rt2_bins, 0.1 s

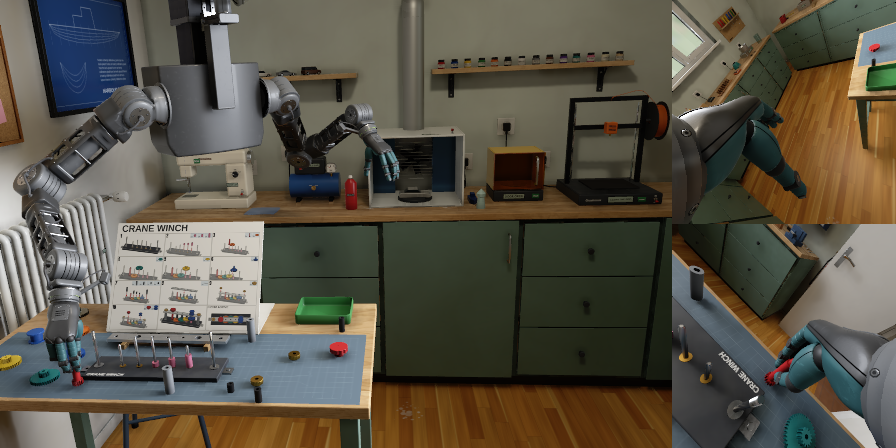R 404 -580 56, 0 -1 -100, 88 -48 0, 5, tips 16 36 123, 23 56 125, 6 57 125, -10 40 61. L 303 439 309, 0 0 -100, -100 0 0, 96, tips 15 12 123, 21 -106 124, 4 -106 125, -13 -107 122. Base. Camera 1612 -774 660, -76 59 -28, 63 78 -5

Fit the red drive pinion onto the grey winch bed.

0 128 129 137 128 128 131 255 128 128 128 128 128 128 128 128 128 128 128 127 128 128 128 128 128 128 0 128 128 128 128 128 128 128 128 128 128 128 128 128 128 128
